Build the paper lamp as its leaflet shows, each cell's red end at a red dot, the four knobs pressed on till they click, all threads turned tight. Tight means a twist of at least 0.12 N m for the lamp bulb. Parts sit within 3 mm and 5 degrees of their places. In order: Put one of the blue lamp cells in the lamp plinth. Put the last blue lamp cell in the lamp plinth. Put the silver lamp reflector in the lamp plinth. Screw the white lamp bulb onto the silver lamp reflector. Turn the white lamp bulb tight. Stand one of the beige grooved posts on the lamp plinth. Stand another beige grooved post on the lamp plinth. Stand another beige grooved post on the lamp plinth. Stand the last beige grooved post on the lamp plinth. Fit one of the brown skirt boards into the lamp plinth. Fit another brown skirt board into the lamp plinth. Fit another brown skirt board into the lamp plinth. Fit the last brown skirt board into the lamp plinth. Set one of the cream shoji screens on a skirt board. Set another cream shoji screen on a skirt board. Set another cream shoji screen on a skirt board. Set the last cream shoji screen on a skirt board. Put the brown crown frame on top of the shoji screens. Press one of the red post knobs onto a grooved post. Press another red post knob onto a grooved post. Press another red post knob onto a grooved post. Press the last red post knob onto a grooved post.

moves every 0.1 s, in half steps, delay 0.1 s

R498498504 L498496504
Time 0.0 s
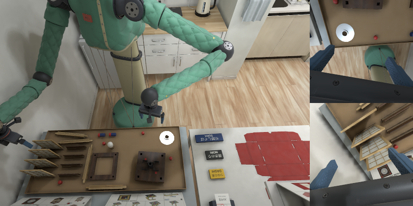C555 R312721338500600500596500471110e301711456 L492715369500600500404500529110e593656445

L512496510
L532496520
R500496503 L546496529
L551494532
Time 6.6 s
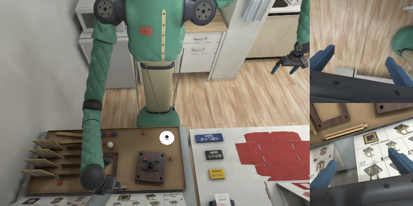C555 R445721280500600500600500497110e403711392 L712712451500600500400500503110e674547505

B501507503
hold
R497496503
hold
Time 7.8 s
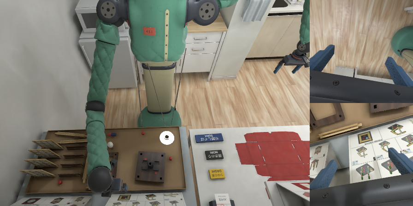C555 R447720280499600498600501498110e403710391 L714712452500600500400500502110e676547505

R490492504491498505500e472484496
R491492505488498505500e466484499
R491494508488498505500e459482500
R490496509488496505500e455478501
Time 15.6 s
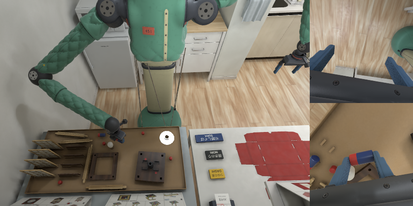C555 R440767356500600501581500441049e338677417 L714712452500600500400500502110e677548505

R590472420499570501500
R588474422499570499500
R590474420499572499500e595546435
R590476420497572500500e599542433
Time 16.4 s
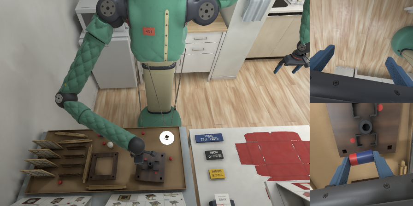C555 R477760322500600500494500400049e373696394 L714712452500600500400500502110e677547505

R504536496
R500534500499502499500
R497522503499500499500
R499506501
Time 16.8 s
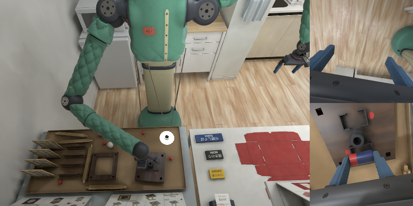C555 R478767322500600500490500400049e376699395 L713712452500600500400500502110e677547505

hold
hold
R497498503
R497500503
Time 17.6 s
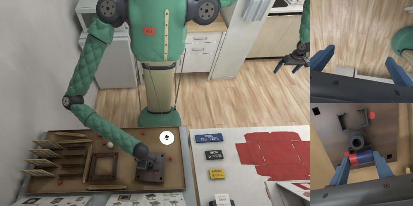C555 R478769321501600500491500400049e376699396 L713712452500600500400500502110e677547505

R500506503
R500506503
R499506501
R497508503
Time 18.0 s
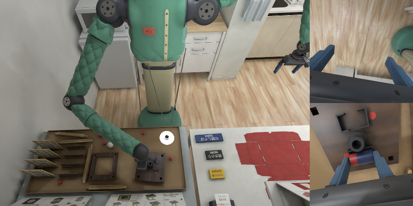C555 R478771321501600500491500400049e377700396 L713712452500600500400500502110e677547505

R497508503
R499508501
R499506501e509498492
R499506501
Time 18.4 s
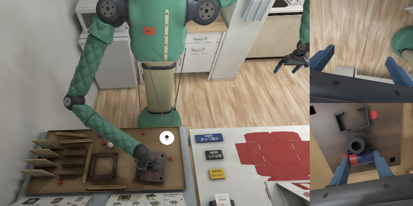C555 R478774322501600500491500400049e377701396 L713712452500600500400500502110e677547505

R499506501
hold
R499496501
hold
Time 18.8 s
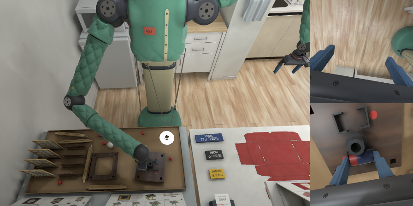C555 R478774321501600500491500400049e377701396 L713712452500600500400500502110e677547505

hold
hold
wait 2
R500498503500500500513
hold
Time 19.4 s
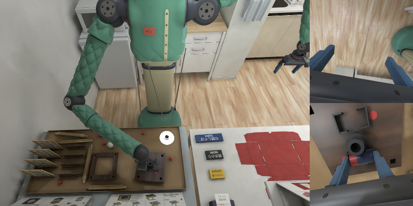C555 R478774321501600500491500400049e377701396 L713712452500600500400500502110e677547505

hold
hold
R499490501
R497470503
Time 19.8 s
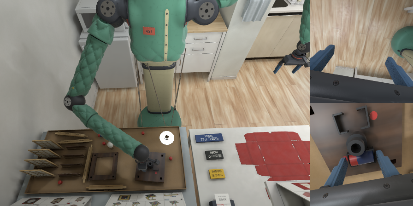C555 R479773321501600500491500400062e377701396 L713712452500600500400500502110e677547505

R496454504500498500506
R490454507500496500500
R477462516500488500500
R453474532500474500500e454472509
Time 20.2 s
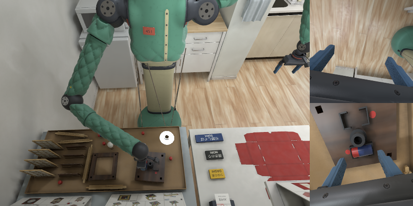C555 R475764324501600500498500400068e373697396 L713712452500600500400500502110e677547505

R430484548500460500500e432464524
R411494560500450500500e418460538
R397500568500442500500e410454550
R394504571500440500500e411450554
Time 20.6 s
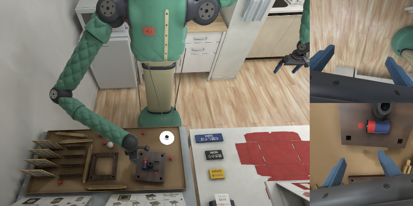C555 R458764335500600500531500405068e355688405 L713712452500600500400500502110e677547505

R398506569500440500500e416448556
R398508569500440500500e420446558
R397506571500440500500
R394506571501440501500
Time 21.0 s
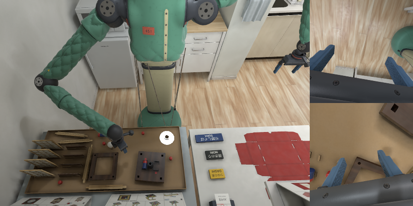C555 R437765350500600499570499429068e336676420 L713712452500600500400500502110e677548505

R397508571503440500500
R398508569501442499500
R398508569500442500500
R397512568500442500500e451434562
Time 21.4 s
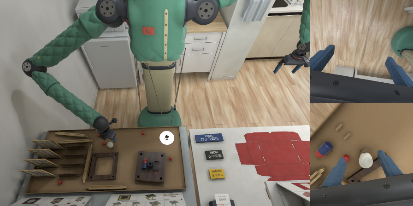C555 R414767366500600500594500466068e322662436 L713712452500600500400500502110e677548505

R407516564500446500500
R424522551500456500500
R445528537501468501500
R471530519501482501500
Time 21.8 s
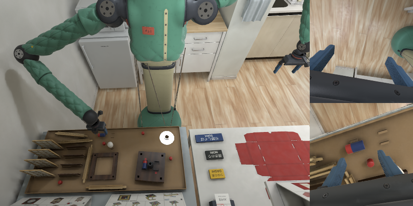C555 R398772377500600500600500499068e315653446 L713712452500600500400500502110e677548505

R488528508
R497516503
hold
hold
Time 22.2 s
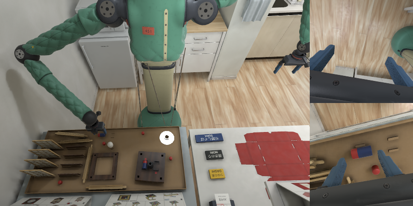C555 R397776378500600500600500502068e316654446 L713712452500600500400500502110e677548505

hold
hold
R498510504499502499500
R498524504
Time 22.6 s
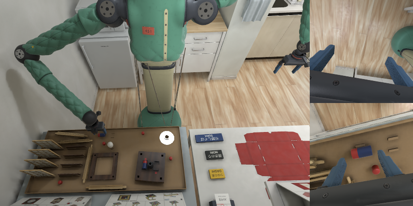C555 R397778378500600500600500501068e316654447 L713712452500600500400500502110e677548505

R500530503500502500500
R500526503
R500516503
hold
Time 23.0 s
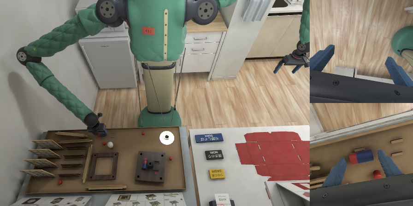C555 R397783378500600500600500501068e317657445 L713712452500600500400500502110e677548505

hold
R499498501497500500460
R499498501500500500460
R499498501500500500460
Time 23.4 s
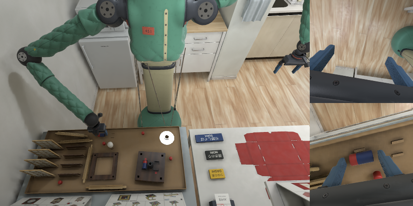C555 R397783378500600500600500501068e317657446 L713712452500600500400500502110e677548505

R497498500
hold
hold
hold
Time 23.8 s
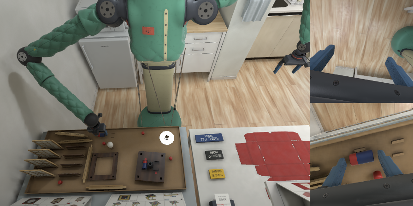C555 R397783378500600500600500500049e317657446 L713712452500600500400500502110e677548505

R499498501500500500460
R499500501500500500490
R499502501500500500490
R499498501500500500490
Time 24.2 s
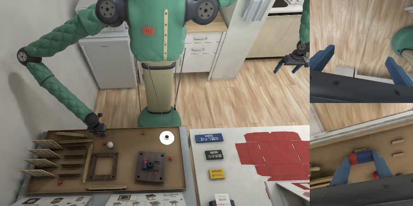C555 R397783378499600500600501500047e317657446 L713712452500600500400500502110e677548505

hold
hold
R499498501499500499520
hold
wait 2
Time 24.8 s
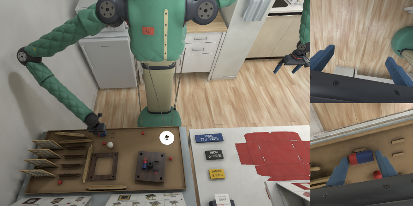C555 R397783378500600499600500500067e317657446 L713712452500600500400500502110e677548505

R499498501
R499488501
R499476501
R499470501
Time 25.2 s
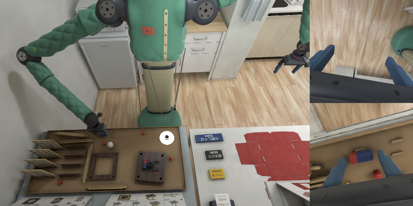C555 R397779378500600499600500500067e316656446 L713712452500600500400500502110e677548505

R498470504
R498480504
hold
hold
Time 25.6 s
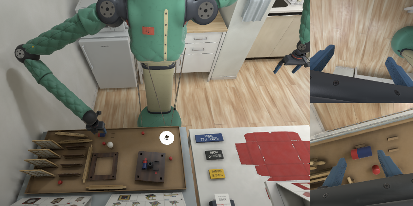C555 R397776378500600499600500500067e316654447 L713712452500600500400500502110e677548505

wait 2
R499512501
R499526501
R499530501501500499500
R499524501
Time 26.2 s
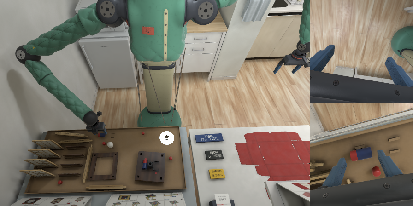C555 R397780378500600499600500500067e317656446 L713712452500600500400500502110e677548505

R499514501
hold
hold
R497498503500500500460
R497498503500500500460
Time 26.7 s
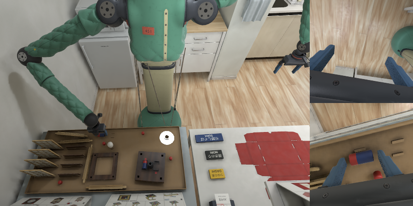C555 R397783378500600500600500500067e317658446 L713712452500600500400500502110e677548505

R499498501500500500460
R499498501500500500460
R499498501500500500490
R499498501500500500490
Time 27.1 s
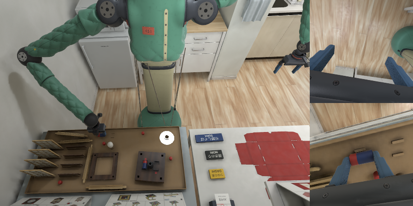C555 R397783378500600500600500501049e317658446 L713712452500600500400500502110e677548505

R499498501500500500490
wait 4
R499474501
R500450500500498500500
R514434492500492500500
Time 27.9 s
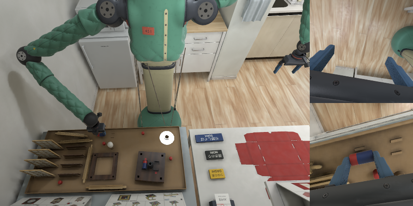C555 R397778378500600500600500501049e316655447 L713712452500600500400500502110e677548505

R533432483500486500500
R556442470500476500500e513504458
R577456456500468500500
R590470450500462500500
